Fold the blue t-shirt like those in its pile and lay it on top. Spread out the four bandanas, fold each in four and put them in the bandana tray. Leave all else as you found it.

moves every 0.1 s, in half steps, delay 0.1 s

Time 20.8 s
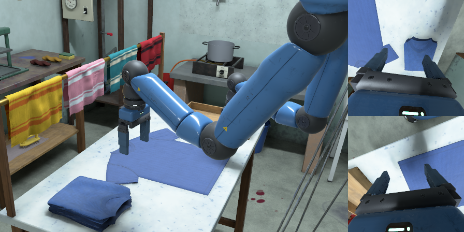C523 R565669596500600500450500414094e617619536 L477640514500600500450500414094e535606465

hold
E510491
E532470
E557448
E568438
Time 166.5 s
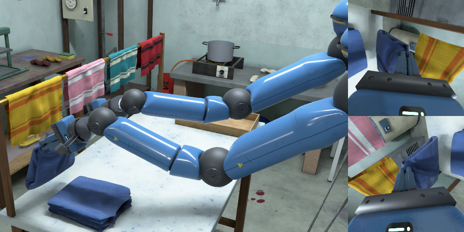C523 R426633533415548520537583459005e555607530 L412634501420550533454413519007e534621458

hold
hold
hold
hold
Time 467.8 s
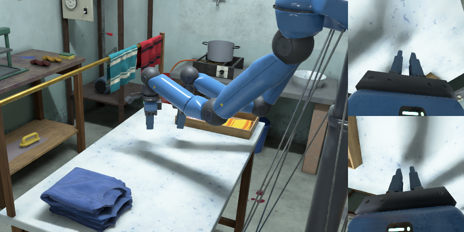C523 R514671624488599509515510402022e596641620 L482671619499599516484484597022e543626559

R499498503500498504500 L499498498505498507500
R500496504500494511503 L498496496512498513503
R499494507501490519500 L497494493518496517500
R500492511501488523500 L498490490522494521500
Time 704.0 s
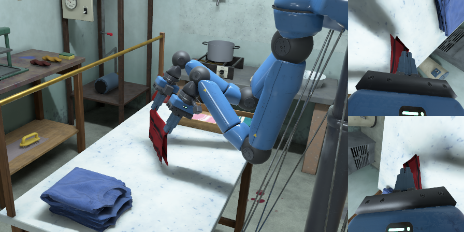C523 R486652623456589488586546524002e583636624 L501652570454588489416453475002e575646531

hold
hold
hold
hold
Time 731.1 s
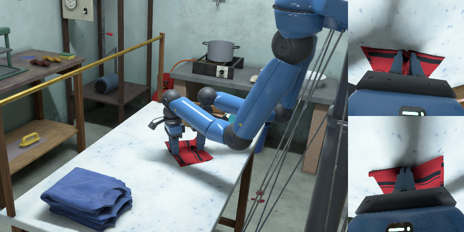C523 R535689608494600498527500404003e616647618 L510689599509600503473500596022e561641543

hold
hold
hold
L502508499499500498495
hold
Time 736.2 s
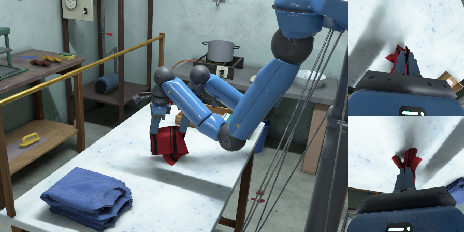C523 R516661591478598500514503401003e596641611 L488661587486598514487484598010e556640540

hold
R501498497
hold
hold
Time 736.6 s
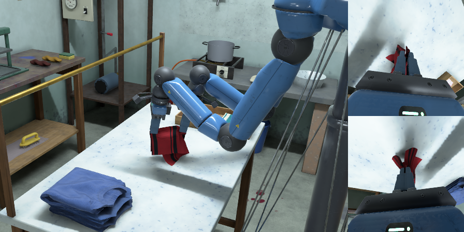C523 R516661591478598500514503401003e596641611 L488661586486598514487484598010e556640540

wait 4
R503494503502500504500 L501492502503502503500
R504486505505502507500 L504484505506502504500
R507478508506502510500 L507478508509502505500
R513470510508502514500 L511472511511502506500
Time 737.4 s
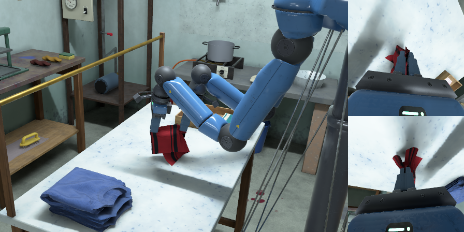C523 R516659591476597502513505401003e597642610 L489659587484597516488482598010e557640539

R514466514509504516500 L514466514511502506500
R517462519507504517500 L516462517512502508500
R520464522504502516500 L517464521510500509500
R521466524504500516500 L521466524507500508500
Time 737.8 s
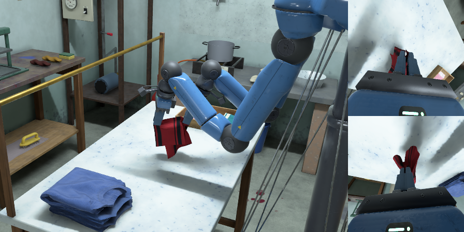C523 R520651595463592508510512401003e603644612 L492651591478594526491472595010e559641539

R522466528503500514500 L522466528507500508500
R526468531501500513500 L523468530507500508500
R526472531500500511500 L523472530507500508500
R522476528501500508500 L521476526505500507500
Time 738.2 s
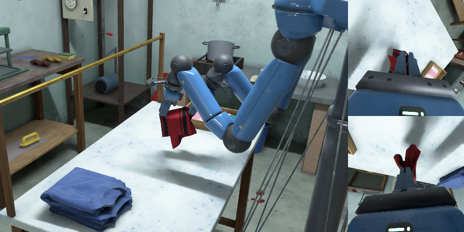C523 R524644600454588509509515401003e608645614 L497644596474592530493467594010e561641540

R517482521500500504500 L515484520502500506500
R512490514499500503500 L511490515502500504500
R506494508 L505494507
hold
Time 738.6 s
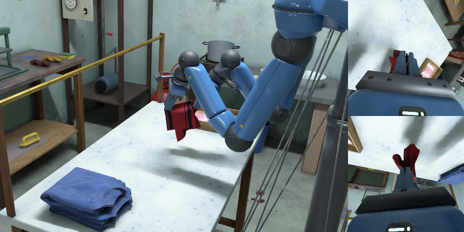C523 R528640605450586508509515401003e612646615 L501640601470590533494464593010e562641542

hold
hold
hold
hold
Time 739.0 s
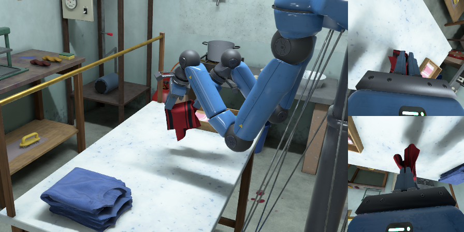C523 R528640606450586509508515401003e612646616 L501640601470590533494464593010e562641542

hold
R514500498 L512502497
R529502497500498500500 L526504494500498500500
R541506494 L539506490
R549508493499496498500 L547510487499496498500
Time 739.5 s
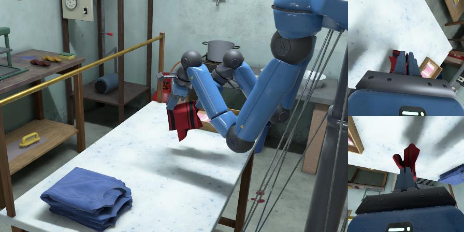C523 R532641605450586508509515402003e617647617 L504641600470590533493464593010e566643540

R553514491498494496500 L550514486500496496500
R548518491500496494500 L546518485500496496500
R537522491500496494500 L536522487498496496500
R527524491499496492500 L526526489498496494500
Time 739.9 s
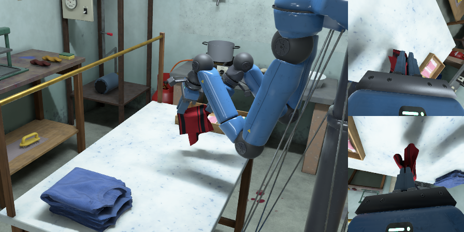C523 R542644603452588506513514402003e626647619 L515644597471590532489464593010e573645535

R516526496499498492500 L515528494500498494500
R506528498498498490500 L506528498498498494500
R490534496499498487500 L490534496493498492500
R476538495501498487500 L475540493488498492500
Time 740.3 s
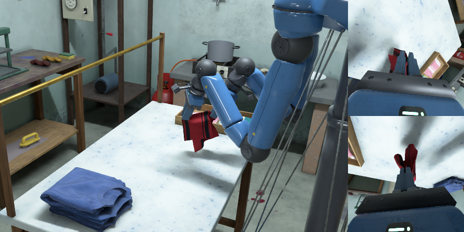C523 R545649602457590504516512402003e628647620 L518649596474592530486466593010e575646533

R467532492499498487500 L467534492489498494500
R462522492498498490500 L462524492490498496500
R459514491499500492500 L459514491492498497500
R457512490500500494500 L457512490492498497500
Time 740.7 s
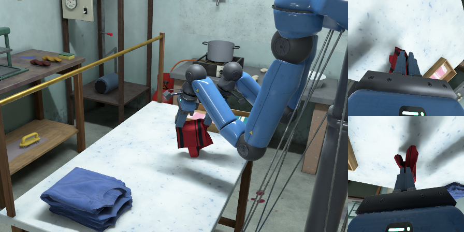C523 R538657600466594503519510402003e621647618 L511657594479595522483474595010e571645535

R455510490500498494500 L455510490494498496500
R455510490500498494500 L454510489494498496500
R455514490499500492500 L454514489494500496500
R457516490498500490500 L457516490495500493500
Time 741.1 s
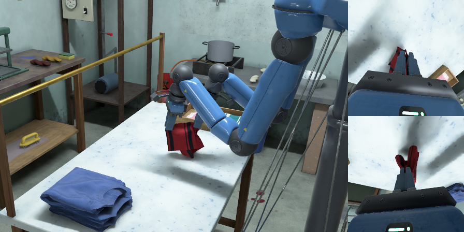C523 R528659598472596503520508402003e610646615 L501659592482597517481480596010e564643538

R459516491499500487500 L459518491494498490500
R459518491498498486500 L459518491493498488500
R459520491498498486500 L459520491495500487500
R459522491499500487500 L459520491495500489500
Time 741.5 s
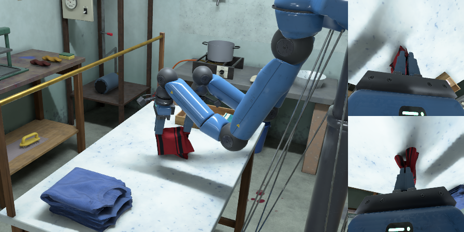C523 R519663596482598502521505402003e599642613 L491664590490599512479486597010e556640541

R461522490498500490500 L460522493496500491500
R462522492497500493500 L462522492496500491500
R464524491495500493500 L464524491494500492500
R464524491495500493500 L464524491495500493500
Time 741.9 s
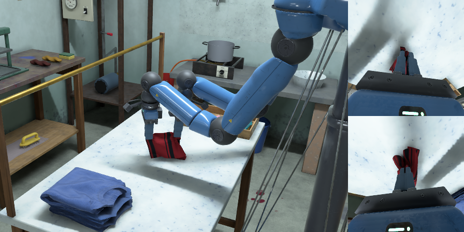C523 R509669594491600500521502402003e587637611 L481669588500600508478492597010e546634544

R467522494496500495500 L467522492495500493500
R472520494495498498500 L472520494498500494500
R481516495 L479516496498500496500
R488510496497500499500 L486510497
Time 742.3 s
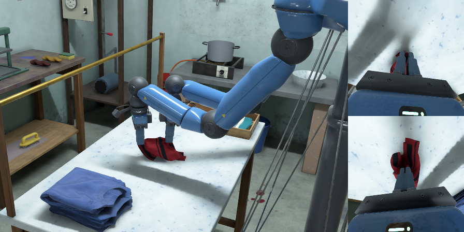C523 R502674592495600496522498403003e582635610 L475674586505600505478496597010e541631545

R495504498
hold
hold
hold
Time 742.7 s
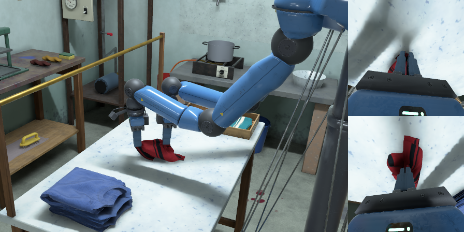C523 R500676592495600495522496403003e580634610 L473676586505600505478497597010e539630546

R500500506 L498500505
R497502514 L497502514
R496506521 L496504523498500501500
R494508528 L494508528
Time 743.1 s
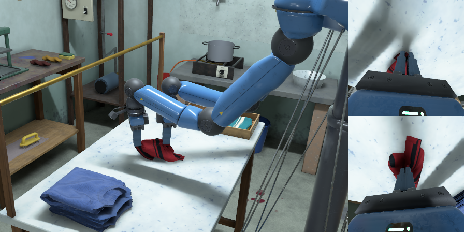C523 R500676594495600495522496403003e580634611 L473676588505600504478497597010e539629546

R495510535 L492510533
R494512537 L494512537501500502500
R494518537 L494518537499500503500
R496520536501500497500 L493520535499500503500
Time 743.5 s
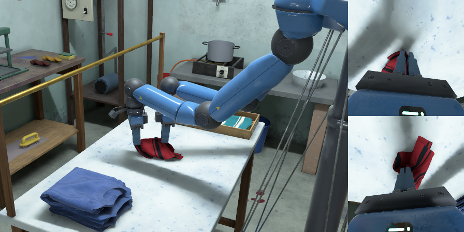C523 R498679602495600495522496403003e580634614 L471679596504600504478498597010e536626551

R496522536 L496520536
R493520535 L496520536
R496516532 L494516533
R497512529 L496512528
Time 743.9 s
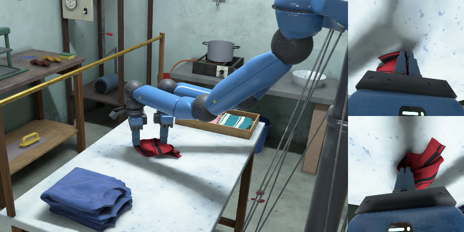C523 R497684610496600495522496403003e579633617 L470684604504600503478498598010e533620557

R498510522 L498508522498500501500
R499506513502500499500 L498506516
R499502509
hold
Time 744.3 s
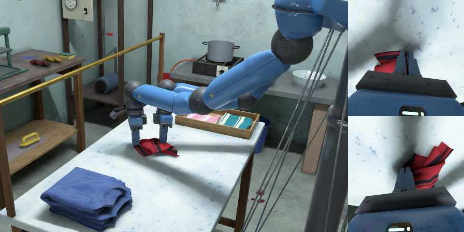C523 R497685614497600496522497403003e579633618 L469686608504600502478499598010e531617560

hold
hold
R502500499500500500512 L500498500500500500510
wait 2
L500500500
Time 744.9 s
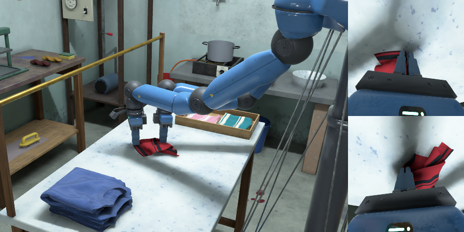C523 R497686614496600496522497403004e579633619 L469686608504600502478499597018e531617560

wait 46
R500500500500500500512 L500500500500500500510
hold
hold
L502498499
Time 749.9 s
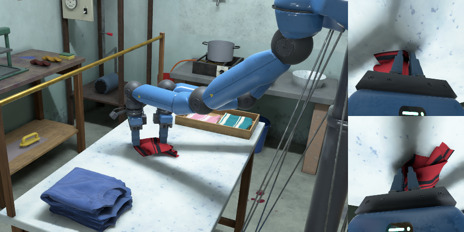C523 R497686614497600496522497403015e578633619 L469686608504600502478499598020e531617560

hold
hold
R500496500500500500503 L500498500500500500504
R500494500 L500494500
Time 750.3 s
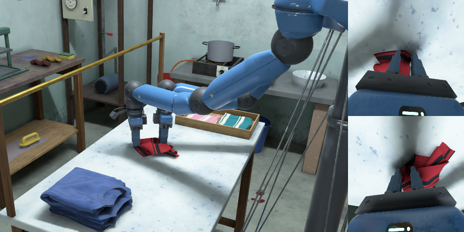C523 R497686614497600496522497403027e578633619 L469686608504600502478499597030e531617560

R500488500500498500500 L500488500
R503480501502496499500 L501482497501498502500
R505472502503492501500 L502478495502494504504
R508466503504486505500 L505476491500492504500
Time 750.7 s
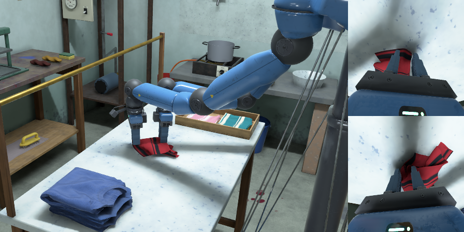C523 R497682615497600497524498403030e579633618 L469683608503600503477498597038e533619559

R511468506504480505500 L504478490499490503500
R512472508503476503500 L505486491498492501500
R511476511503474503500 L505494491498492501500
R512480513503472503500 L503496492500492500500
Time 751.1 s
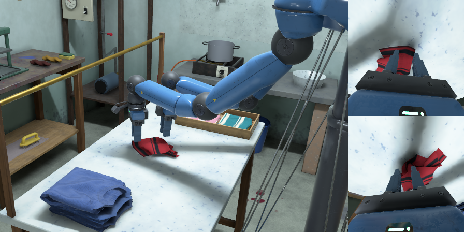C523 R499676616494600499538501407030e581635619 L470679606501600502471498596038e534621558

R513484512502470504503 L501496493500494500503
R515486509502468504500 L502494495498494501500
R515486511502468504504 L504496494498494501500
R514488514502468504500 L504498494500496500500
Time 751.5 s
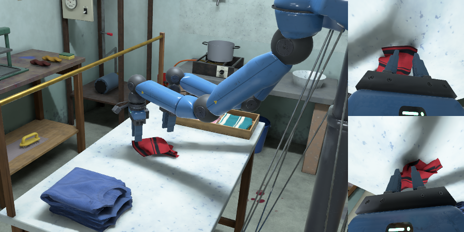C523 R502672618491600499561504421030e585637620 L471678604500600501465499594038e536623557

R513488512502470506500 L502498495500496500500
R513490512502472506500 L502496495498496501500
R514490514502474504500 L502496495498496501500
R514488514502476504500 L502498495500494500500
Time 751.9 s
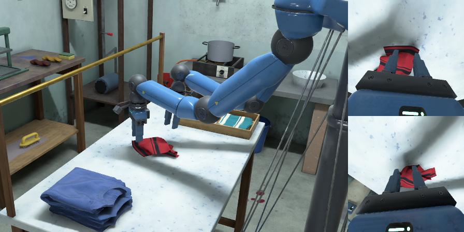C523 R505669621487599498577508437034e588639621 L471677603500600501462499593041e536623556

R512488514500478506503 L503500492500494500500
R512488513500480506500 L503500492500496500500
R512484513500484506500 L503498492500496500500
R511482515499490507500 L503498492500494500500
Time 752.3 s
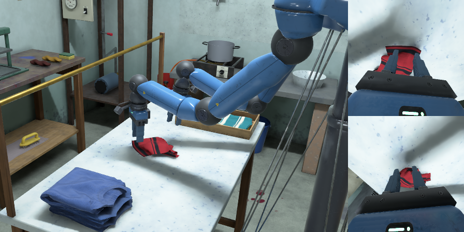C523 R508667624484599496585512449037e591640622 L472677602500600501459499591041e537624555

R511480515496492512500 L505500491500492500500
R511478517494494518500 L506500489500492500500
R510476520491494521500 L507502486500494500500
R510472520491494525500 L507502484497492499500
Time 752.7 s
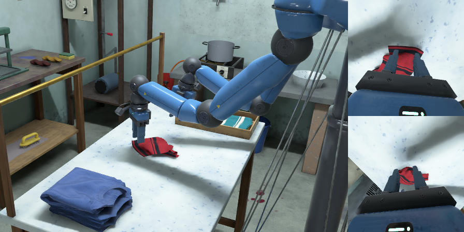C523 R510663628475597492587519454037e596642624 L473677600499600501454499589041e538626554

R510470520490496528500 L507502484498492501500
R510472520488496529500 L507502484500492500500
R509472518489496531500 L507504486500492500500
R509472516491496530500 L505504487500494500500
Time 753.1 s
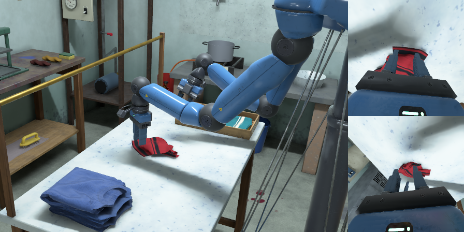C523 R512656632456588483583533456037e605645625 L474678596500600500449500586041e540628552

R508476514491496525500 L504504490500494500500
R507480512491496521500 L503502492
R506484508492498516500 L502502495500498500500
R504486505493498514500 L501504497500498500500
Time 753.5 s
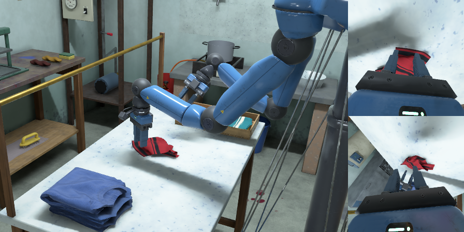C523 R514651636440576476577546455037e614646625 L475679594499600500445500584041e542630550

R504488505491496510500 L500502500500498500500
R504490505488496507500 L500502500500498500500
R504490505486496508500 L500502500500498500500
R504488505483496507500
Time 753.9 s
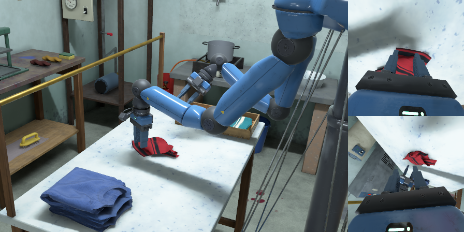C523 R515648637435569469574549454037e616647625 L475679594499600500444500583041e542630550

R503488503481496506500 L500502500500498500500
R502490504480494504500
R502492504477494501500
R503492503474494500500 L500502500
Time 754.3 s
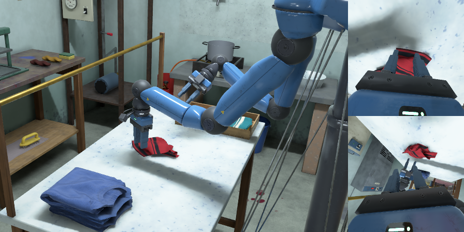C523 R516645638434560455574544449037e615646627 L475680594500600500443500582041e542630550

R503492503472494501500 L500502500500498500500
R503492503470492500500 L500502500
R503492503469492498500
R501494502468492496500 L500502500
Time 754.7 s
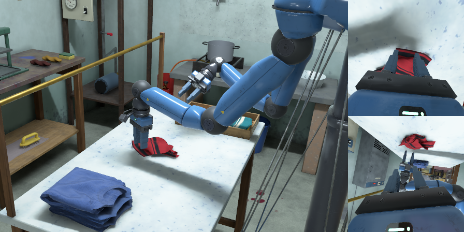C523 R516644638436550441577533445037e614646630 L475680594500600500442500582041e542630550

R503496501465492495500
R503496501465492495500
R501496502467492494500 L502500499
R500496500471492492500 L502502499
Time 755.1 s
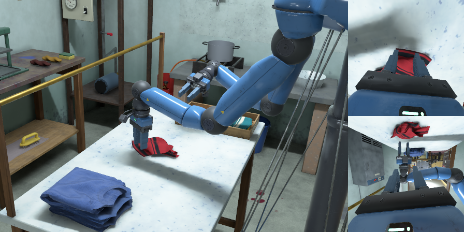C523 R517643639442534426581516443037e611645633 L475681594500600500442500582041e542630550

R502498499476494495500
R502500499483494496500 L500500500
R500498500490496496500
R500498500
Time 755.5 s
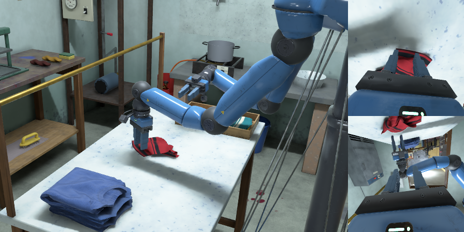C523 R517643639447522418584502446037e608644636 L475681594500600500442500582041e542630550

hold
hold
L500502500
L502506499
L501510497
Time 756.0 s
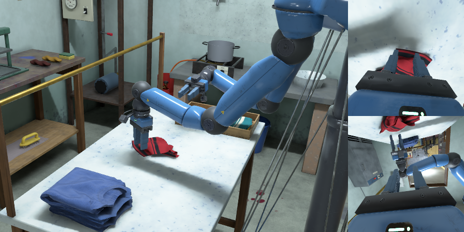C523 R517643639448521417584500447037e608644636 L475682594500600500442500582041e542630550

L501514497
L503516497
L503518497
L502520499
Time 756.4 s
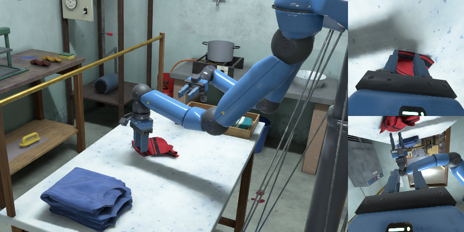C523 R517643639448521417584500446037e608644636 L476684593500600500442500582041e542631549

L500520500
L500518500
L500514500
L502510499
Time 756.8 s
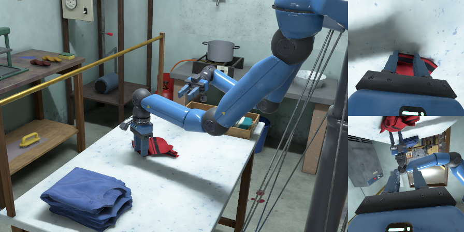C523 R517643639448521417584500446037e608644636 L476689593500600500442500582041e543631549

L502508499
hold
hold
hold
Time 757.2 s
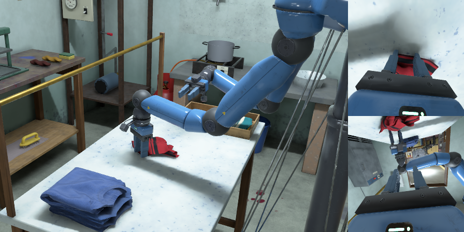C523 R517642639448521417584500446037e608644636 L476690593499600501442499582041e543631549

L502508499499498498495
hold
hold
hold
hold
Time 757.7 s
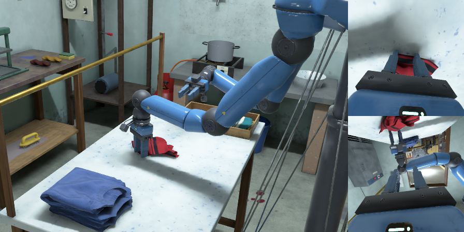C523 R517642639448521417584500446037e608644636 L476690593500600501442499581036e543631549

L501508497
L501508497498500501496
hold
hold
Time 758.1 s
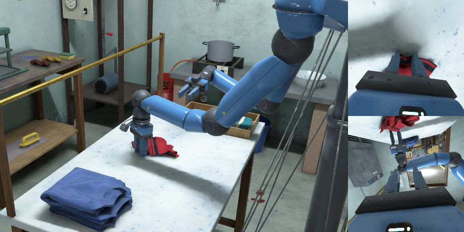C523 R517642639448521417584500446037e608644636 L476690593499600501441499581032e543631549

hold
L501508497499500498495
hold
hold
hold
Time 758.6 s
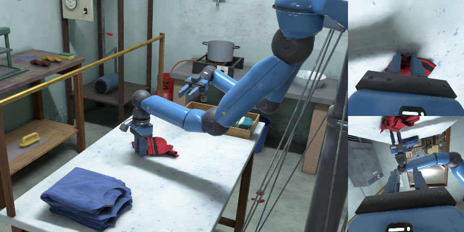C523 R517642639448521417584500446037e608644636 L476690593499600501442499581028e543631549

L501508497497500499495
hold
hold
L503508497
L503508497498500501495
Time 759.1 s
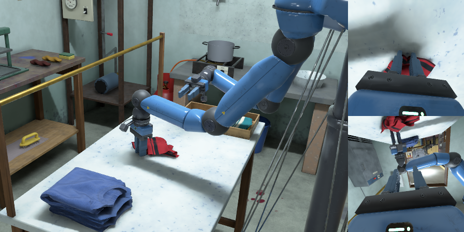C523 R517642639448521417584500446037e608644636 L476690593500600501442499581023e542631549

hold
hold
hold
L503508497499500498495
